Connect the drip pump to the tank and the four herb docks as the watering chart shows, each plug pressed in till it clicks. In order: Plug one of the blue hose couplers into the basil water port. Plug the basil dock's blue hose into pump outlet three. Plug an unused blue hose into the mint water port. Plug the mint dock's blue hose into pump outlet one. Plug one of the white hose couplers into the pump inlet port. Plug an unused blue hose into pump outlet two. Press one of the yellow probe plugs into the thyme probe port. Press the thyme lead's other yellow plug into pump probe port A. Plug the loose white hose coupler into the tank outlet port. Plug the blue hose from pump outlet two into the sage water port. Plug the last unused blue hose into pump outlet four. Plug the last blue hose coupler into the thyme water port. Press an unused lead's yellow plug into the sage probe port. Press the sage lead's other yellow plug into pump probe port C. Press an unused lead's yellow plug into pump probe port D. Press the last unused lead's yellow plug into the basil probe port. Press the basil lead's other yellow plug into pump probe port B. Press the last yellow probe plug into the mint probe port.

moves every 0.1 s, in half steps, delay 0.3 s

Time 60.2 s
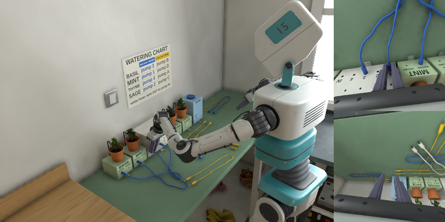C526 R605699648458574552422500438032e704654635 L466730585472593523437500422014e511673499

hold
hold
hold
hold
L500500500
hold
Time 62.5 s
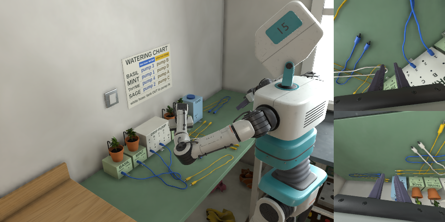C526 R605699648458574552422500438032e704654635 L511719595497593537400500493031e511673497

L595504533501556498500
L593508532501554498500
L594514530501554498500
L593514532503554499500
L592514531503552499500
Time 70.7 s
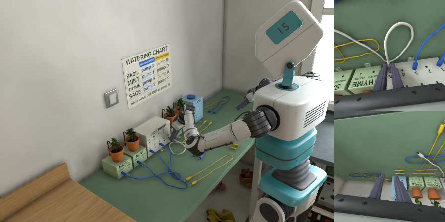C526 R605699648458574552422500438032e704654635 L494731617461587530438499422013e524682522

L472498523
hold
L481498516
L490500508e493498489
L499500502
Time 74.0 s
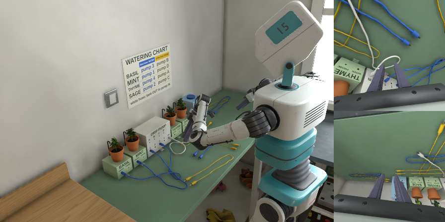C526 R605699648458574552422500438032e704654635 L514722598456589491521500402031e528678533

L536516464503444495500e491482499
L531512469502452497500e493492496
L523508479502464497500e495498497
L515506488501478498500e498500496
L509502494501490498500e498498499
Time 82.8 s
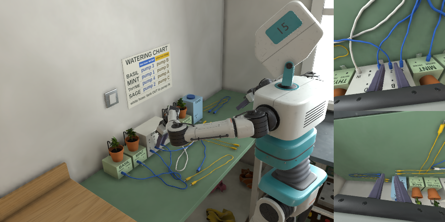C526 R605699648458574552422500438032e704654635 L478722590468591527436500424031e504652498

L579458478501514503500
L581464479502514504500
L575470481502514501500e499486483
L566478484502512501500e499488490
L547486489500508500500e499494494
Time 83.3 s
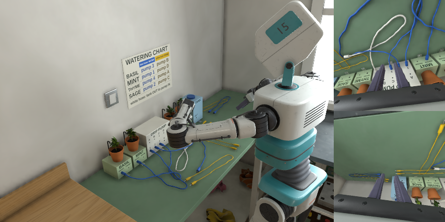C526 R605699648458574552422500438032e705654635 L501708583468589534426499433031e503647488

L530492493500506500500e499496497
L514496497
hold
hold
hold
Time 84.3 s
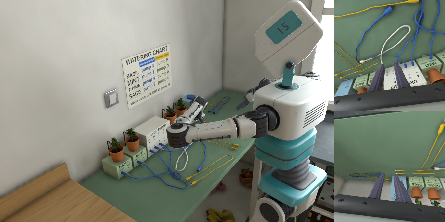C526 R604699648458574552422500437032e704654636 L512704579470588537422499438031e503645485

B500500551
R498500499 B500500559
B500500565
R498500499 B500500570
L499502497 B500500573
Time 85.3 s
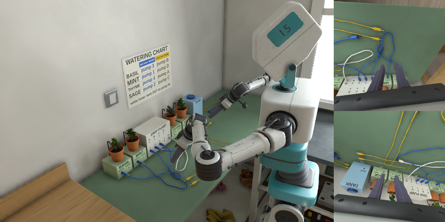C526 R549699621440574528458500409032e644654654 L497704518457588520457499410031e532645430

B500500550
L501500503 B500500541
B500500530
R501500503 B500500518
L499500502
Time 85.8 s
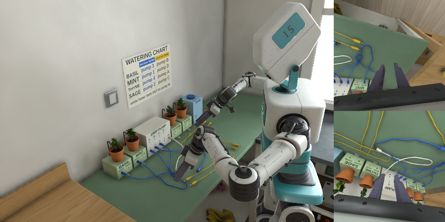C526 R529699600435574515478500402032e615654652 L500704489454588510477500403031e553645410

R503500502
R502500501
hold
hold
R504502512498506499500
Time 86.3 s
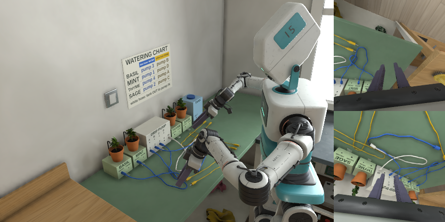C526 R527699597434574513481500402032e611654652 L501704485453588509481499402031e556646407

R509504527499516497497
R514510546498528496500
R518514565494538494500
R526516584493548493500
R531518594493554493494
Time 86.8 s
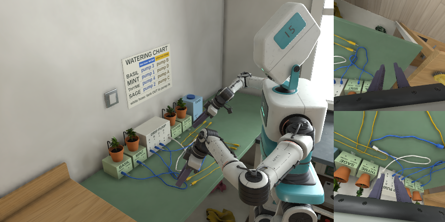C526 R529699601437575517473500404032e612654652 L501704485453588509481499402031e556646407

R532520597493556493500
R530520596491556495500
R531522594490556496500e522488506
R530526592490556496500
R529532591489554498500
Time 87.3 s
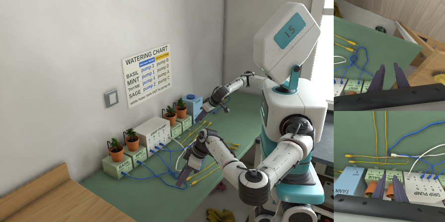C526 R536705626455581538431496428023e618653654 L501704485453588509481499402031e556646407

R528538588490554501497
R527540585490554501500
R527542582490552501500
R527540582491552504500
R527540582492552505500
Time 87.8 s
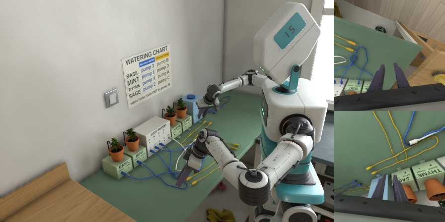C526 R545715653483587547402492480020e624652655 L501704485453588509481499402031e556645407

R525536574492546505500
R521532562492540505500
R514520546498528503500
R508514526499516502500
R503506511
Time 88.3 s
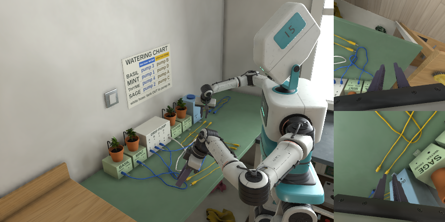C526 R552725675501590543404489527020e625654655 L501704485453588509481499402031e556645407

hold
R500498500502500501500
hold
R500500500500500500500
R500504500500500500508
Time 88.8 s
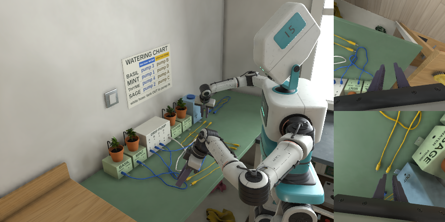C526 R553727678504591542407488534020e624654655 L501704485453588509481499402031e556645407

R500516500e497496501
R500530500
R498538499
R500540500
R500532500
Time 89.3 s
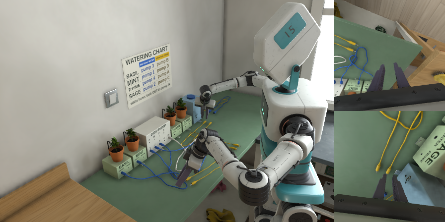C526 R553730678504591542407488534020e624654655 L501704485453588509481499402031e556646407

R500524500
hold
R501504498
hold
R500500500500498500472
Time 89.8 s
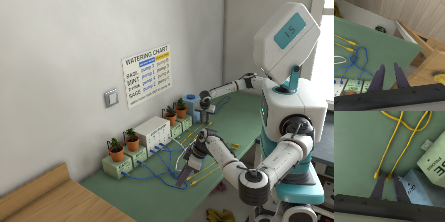C526 R553738678504591542407488534028e623657654 L501704485453588509481499402031e556646407

hold
hold
hold
hold
hold
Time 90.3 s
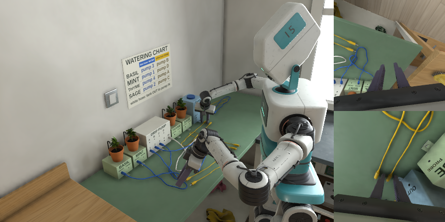C526 R553738678503591542407488533020e623657654 L501704485453588509481499402031e556646407

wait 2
R500490500
R502480497
R505472489498494499500
R507468476499488497500
R511470462499480497500
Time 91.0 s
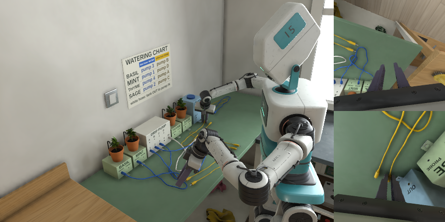C526 R553736678503591542407488533011e623656654 L501704485453588509481499402031e556646407

R517474449499474497500
R521482440498470496500
R521488435498466496500
R516490437499466494500
R506492440500466496500
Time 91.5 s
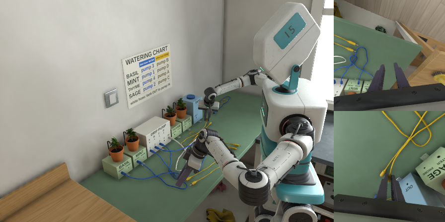C526 R556729668497591542402489516011e629652656 L501704485453588509481499402031e556646407

R488496448500466496500
R470498453500466496500
R451502461499464497500
R439504465499464497500
R436504467501466498500
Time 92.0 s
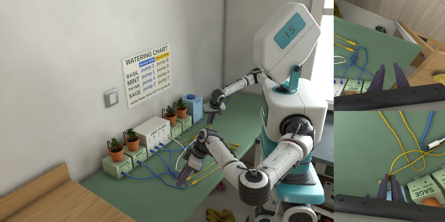C526 R556727651486591539402494479011e632651656 L501704485453588509481499402031e556646407

R435504465501466498500
R437504466501464498500e457514490
R436502467501464498500e455510489
R436504467502466497500
R437506468504466498500
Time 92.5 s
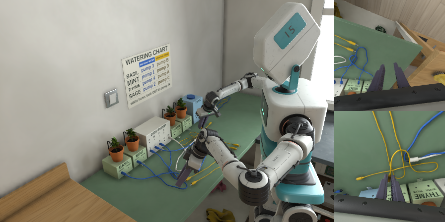C526 R540728642477591534413497451011e623656654 L501704485453588509481499402031e556646407

R439508477503470499500
R444510489502476501500
R451512500500484500500
R461512509500490500500
R475510510
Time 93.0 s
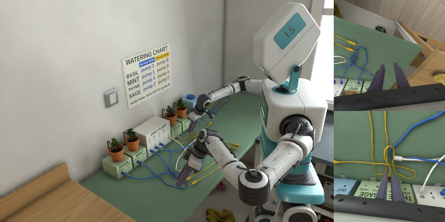C526 R521730634469591527434500425011e609661650 L501704485453588509481499402031e556646407

R485508509
hold
hold
hold
hold
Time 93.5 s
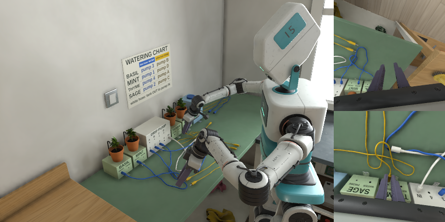C526 R515732636468591525438500422011e605662648 L501704485453588509481499402031e556646407

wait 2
R496502502
R491502504
R491500504
R492500505
R491500506
R490500508
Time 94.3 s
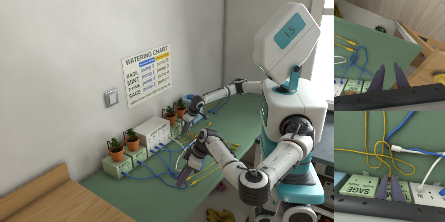C526 R514733637468591525438500422011e604662647 L501704485453588509481499402031e556646407

R486498510
R484498514
R481498516
R477496519
R476496520
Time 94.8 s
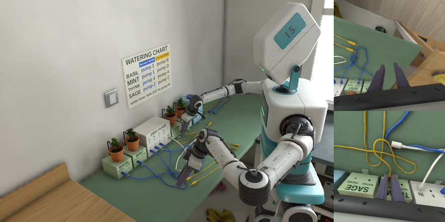C526 R512733638469592525438500422011e603662646 L501704485453588509481499402031e556646407

R475496522
R478498517
R482498515
R491498506
R500498500
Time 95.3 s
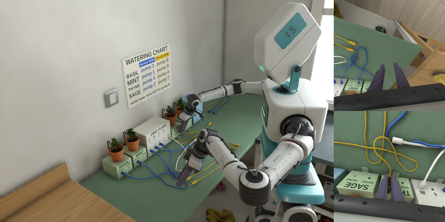C526 R510733639471593524438501422011e601663645 L501704485453588509481499402031e556646407

R501500498
R501500498
hold
hold
R501500498500500500517
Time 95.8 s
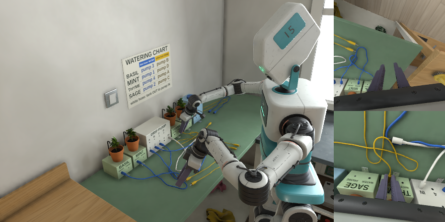C526 R510733639468591525438500422011e602663646 L501704485453588509481499402031e556646407

hold
hold
hold
hold
hold
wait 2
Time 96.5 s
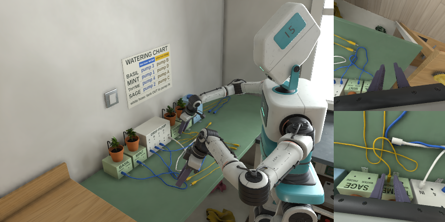C526 R510733639468591525438500422028e602663646 L501704485453588509481499402031e556646407

R505490496
R510482495e503484507
R519472495500506500500
R531464500500514500500
R543466510500528500500
R555472525500540500500
R565482540498552499500
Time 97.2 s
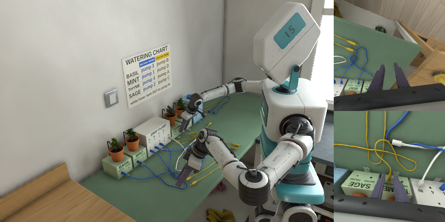C526 R514728638469591527435500424028e605659648 L501704485453588509481499402031e556646407

R569488552498562499500
R571494556501566498500
R572500554501566498500
R572506554500564500500
R572512554500564500500
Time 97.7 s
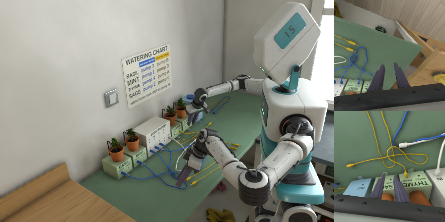C526 R530722648484591537407499462028e611657651 L501704485453588509481499402031e556646407

R570516555499566497500
R567520551499564497500e516494505
R562518548500558500500
R553514540502548501500
R537510528500534500500
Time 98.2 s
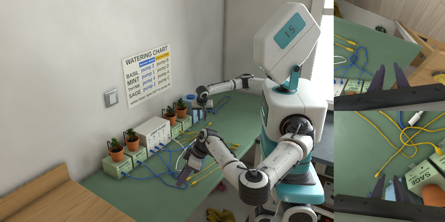C526 R549724662508591540402500518028e616657653 L501704485453588509481499402031e556646407

R523506516500522500500
R510502506
R502500504501502498500
R499500502
hold
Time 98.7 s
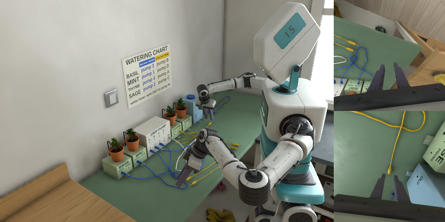C526 R561728672523591533418500557028e620656654 L501704485453588509481499402031e556646407

R498504499
R498516499
R499530497
R499540497
R500540500
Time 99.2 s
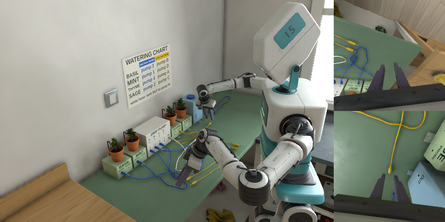C526 R561729672524591534418500557028e620657654 L501704485453588509481499402031e556646407

R500532500
R500524500
R500512500
hold
R500502500499498502472
